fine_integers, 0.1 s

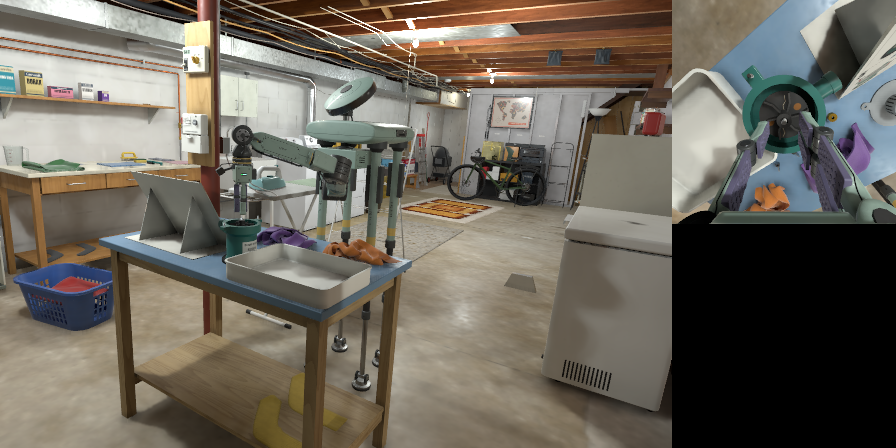R 790 -21 188, 0 0 -100, -61 -80 0, 37. Base. Camera 1850 999 478, -83 -50 -22, -53 85 5
78971,-2107,18760,-29752,10038,-21,3723,0,0,0

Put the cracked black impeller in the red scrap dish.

78970,-2107,17160,-29751,10056,24,3724,-7,18,0
